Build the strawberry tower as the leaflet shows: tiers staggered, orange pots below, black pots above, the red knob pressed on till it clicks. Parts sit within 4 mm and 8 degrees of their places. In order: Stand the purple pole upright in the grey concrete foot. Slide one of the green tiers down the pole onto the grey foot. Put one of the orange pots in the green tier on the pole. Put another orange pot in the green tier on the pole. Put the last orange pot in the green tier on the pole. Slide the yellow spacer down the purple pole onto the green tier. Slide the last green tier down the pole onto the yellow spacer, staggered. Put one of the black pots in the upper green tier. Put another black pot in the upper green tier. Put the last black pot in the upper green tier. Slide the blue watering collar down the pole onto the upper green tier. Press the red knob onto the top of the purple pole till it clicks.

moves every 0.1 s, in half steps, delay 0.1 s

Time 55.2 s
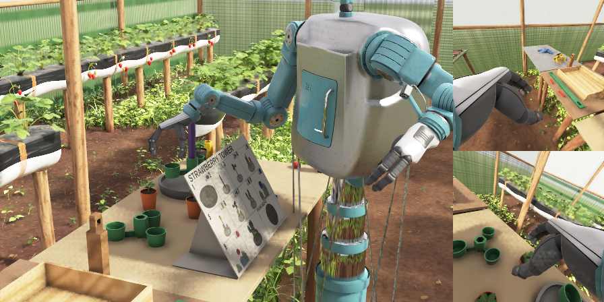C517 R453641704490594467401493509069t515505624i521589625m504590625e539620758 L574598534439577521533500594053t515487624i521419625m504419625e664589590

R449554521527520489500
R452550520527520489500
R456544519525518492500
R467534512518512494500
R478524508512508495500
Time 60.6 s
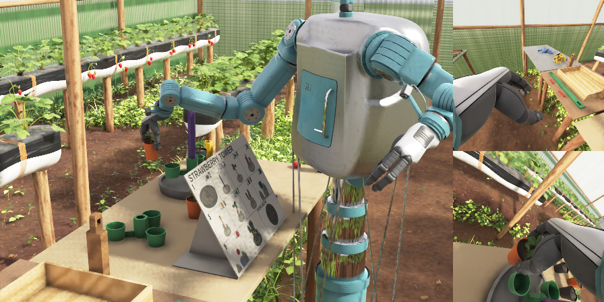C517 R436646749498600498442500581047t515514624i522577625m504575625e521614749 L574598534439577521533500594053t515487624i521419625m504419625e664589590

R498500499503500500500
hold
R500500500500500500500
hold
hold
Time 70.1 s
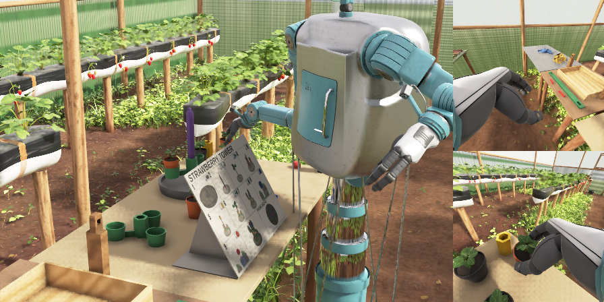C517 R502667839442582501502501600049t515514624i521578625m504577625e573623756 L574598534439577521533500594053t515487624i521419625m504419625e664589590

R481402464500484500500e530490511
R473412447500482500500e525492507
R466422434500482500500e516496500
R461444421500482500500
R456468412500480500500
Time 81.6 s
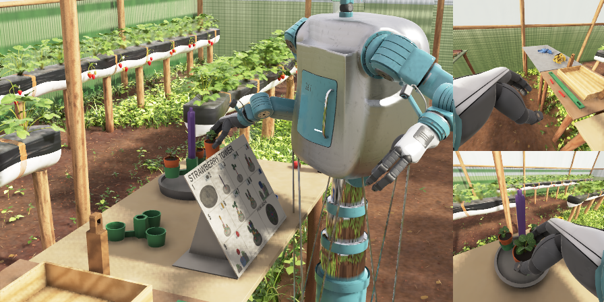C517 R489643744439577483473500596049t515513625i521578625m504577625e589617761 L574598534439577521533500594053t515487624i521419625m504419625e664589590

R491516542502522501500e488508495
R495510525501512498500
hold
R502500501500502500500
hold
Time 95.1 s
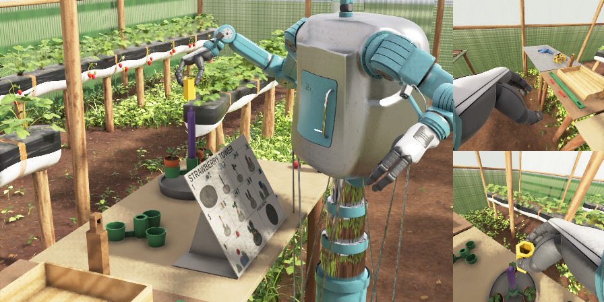C517 R469596766490581443401500517033t515521624i521569625m505570625e561593796 L574598534439577521533500594053t515487624i521419625m504419625e664589590

R506520461
R504528473499500502500
R503530484
R501526496
R500516500
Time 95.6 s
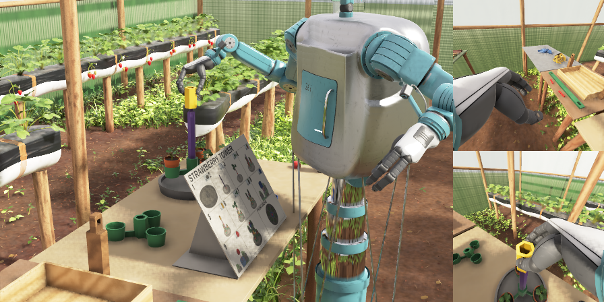C517 R470602759489581442402499517033t515521624i521569625m505570625e563597794 L574598534439577521533500594053t515487624i521419625m504419625e664589590

hold
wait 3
R500502500t503517496
R500504500501500498500
R502508501
R502510501
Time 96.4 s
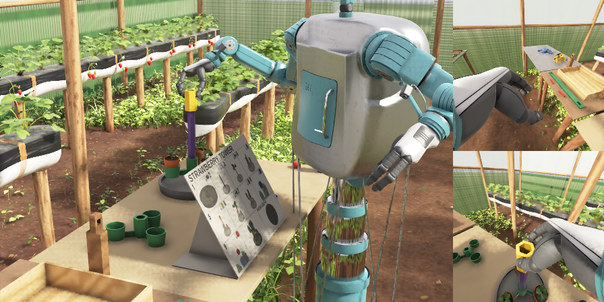C517 R470604760489581442402500517033t517521624i521569625m505569625e564597794 L574598534439577521533500594053t515487624i521419625m504419625e664589590

R500510500
R500508500
R500508500
R500508500
R500506500
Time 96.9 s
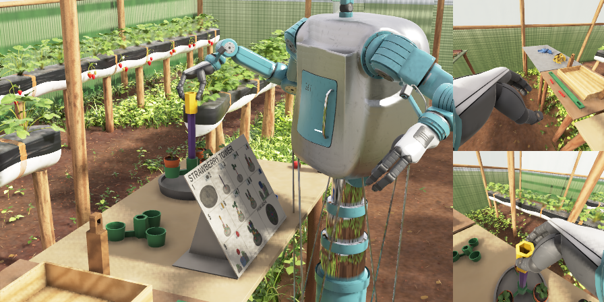C517 R470606760489581442402500517033t517521624i521569625m505569625e565598793 L574598534439577521533500594053t515487624i521419625m504419625e664589590

Rt501516497m499495499
hold
R500500500
hold
R500514500
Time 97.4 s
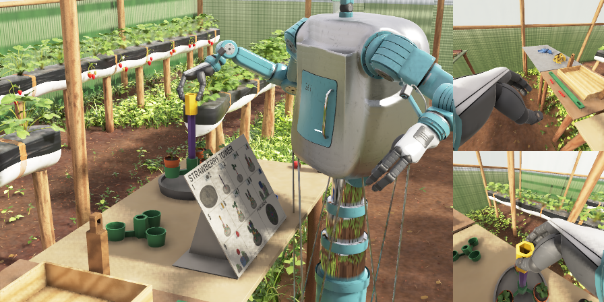C517 R470607760489581442402500518033t517521624i521569625m503569625e565598793 L574598534439577521533500594053t515487624i521419625m504419625e664589590

R500536500
R500558500
R500574500500502500500t500517496
R500584500
R500586500
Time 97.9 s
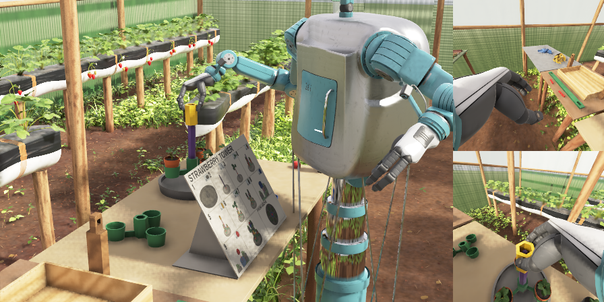C517 R470621760489581442402500518033t516521624i521569625m503569625e569603788 L574598534439577521533500594053t515487624i521419625m504419625e664589590

R500584500
R502584501
R502574501
R500556500
R500540500
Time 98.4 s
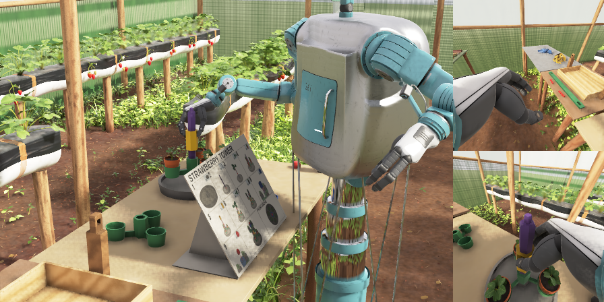C517 R470641760489581442402500518033t516521624i521569625m503569625e572608783 L574598534439577521533500594053t515487624i521419625m504419625e664589590

R500526500
R500516500
hold
hold
Rt500512498i500492498m501496499
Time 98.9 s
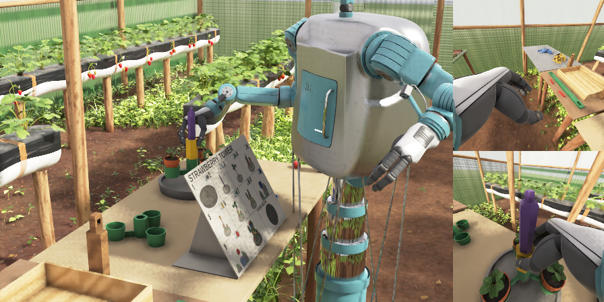C517 R470647760489581443402499518033t516521624i521569625m503569625e572610782 L574598534439577521533500594053t515487624i521419625m504419625e664589590

Rt500504500i500497500m500499500
Rt500499500i500501500m500501500
Rt500499500
Rt500499500i500502500m500502500
Rt500498500i500503500m500503500
Rt500495500i500506500m500507500
R500496503t500493500i500509500m500509500
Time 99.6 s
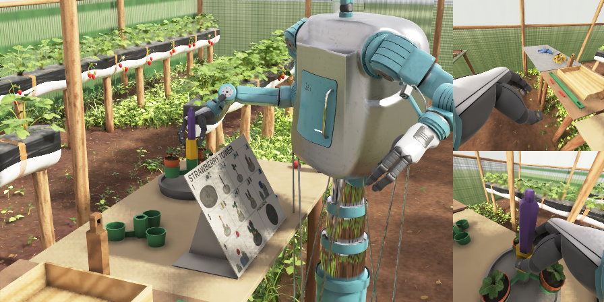C517 R470647760489581443402500518038t516519625i521572626m504572626e572610782 L574598534439577521533500594053t515487624i521419625m504419625e664589590

R503478513t500495500
R504456527
R505434541
R507418555
R505412563
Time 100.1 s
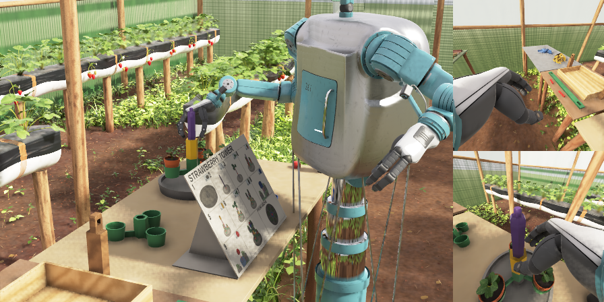C517 R471638765489581443402499518053t515512625i521581626m503581626e572606785 L574598534439577521533500594053t515487624i521419625m504419625e664589590

R501414571500502500500
R499418574
R498420576498502499500
R499416574497502500500
R501414571
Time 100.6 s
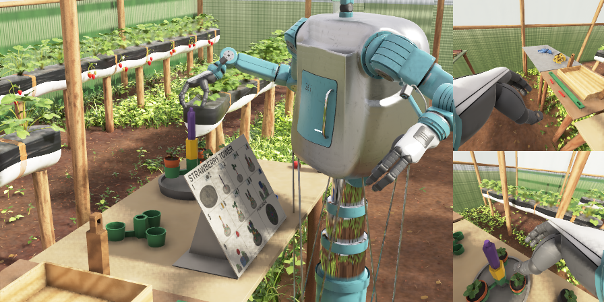C517 R471616784488581442402500520053t515512625i521581626m503581626e569596794 L574598534439576521533500594053t515487624i521419625m504419625e664589590

R509408559
R517404545498502499500
R529400524
R539400503499502502500
R546404481e512476510
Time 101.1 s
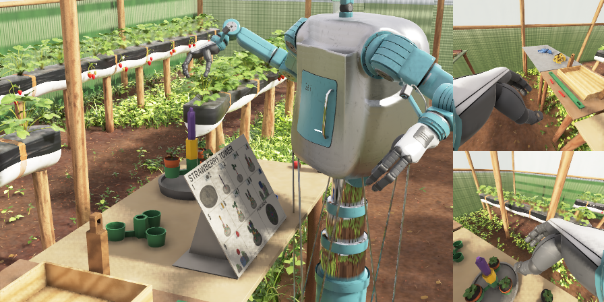C517 R475590798487580441402500521053t515512625i521581626m503581626e565586801 L574598534439577521533500594053t515487624i521419625m504419625e664589590

R551410467498502499500
R552420447
R546434437497500500500
R527462458
hold
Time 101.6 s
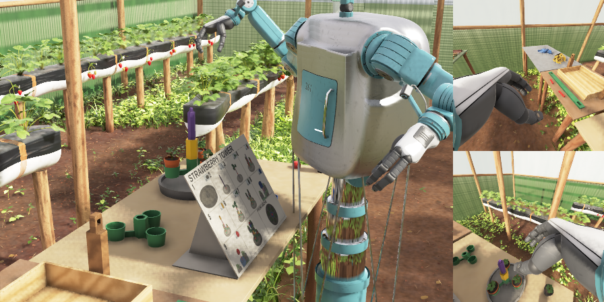C517 R488567787486580441403499523053t515512625i521581626m503581626e567582802 L574598534439577521533500594053t515487624i521419625m504419625e664589590

R500500497
R500502500500500500500
hold
R501502493
R500504456
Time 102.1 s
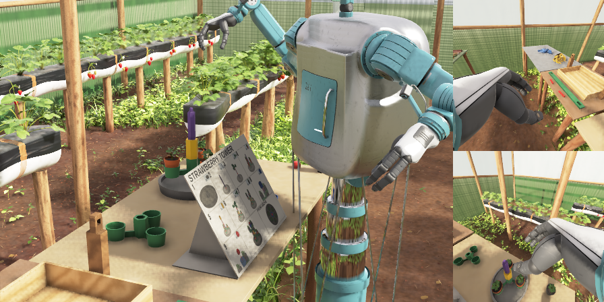C517 R489566785485579441403499523053t515512625i521581626m504581626e568583802 L574598534439577521533500594053t515487624i521419625m504419625e664589590

R500512418498502499500
R491532404
R477554409497502500500
R466568418
R463574426e507512495
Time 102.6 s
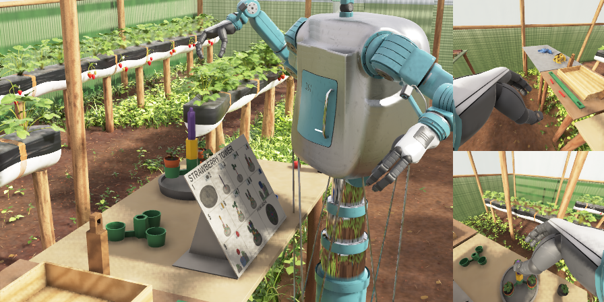C517 R487572766485579440403500524053t515512625i521581626m504581626e569586800 L574598534439577521533500594053t515487624i521419625m504419625e664589590

R463574426499502502500e500506497
R463574426
R462574427499502502500
R462576427
R460576426499502502500
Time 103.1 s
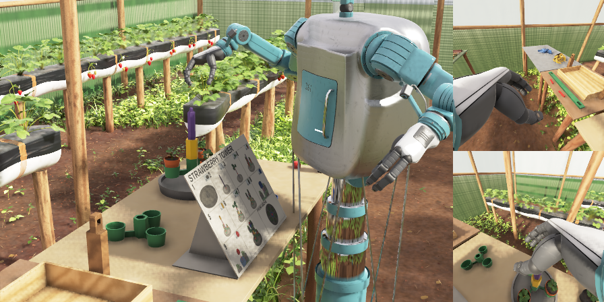C517 R477592746484578439403500525053t515512625i521581626m504581626e567588800 L574598534439577521533500594053t515487624i521419625m504419625e664589590

R460576426499502502500
R462576427499502502500
R462576427499502502500
R460578429499504502500
R460578429
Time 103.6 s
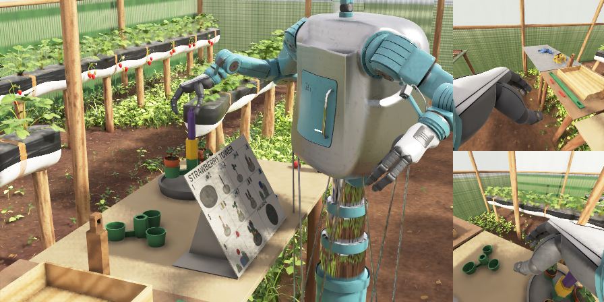C517 R467612726483577438404500526053t515512625i521581626m504581626e552591797 L574598534439577521533500594053t515487624i521419625m504419625e664589590

R460576429500502500500
R459576427498502499500
R460578426
R460578426500502500500
R460578426
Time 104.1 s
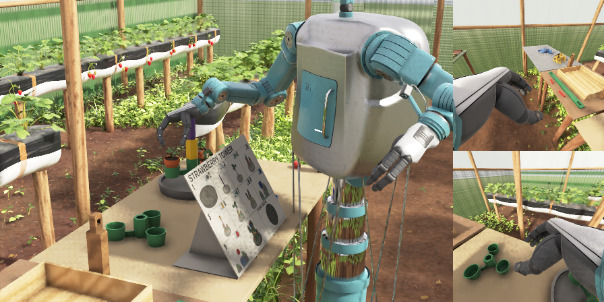C517 R457632706482576437404500528053t515512625i521581626m504581626e541608780 L574598534439577521533500594053t515487624i521419625m504419625e664589590

R462578427499502502500
R462578427
R462578427500504500500
R463576428
R468570435502502501500
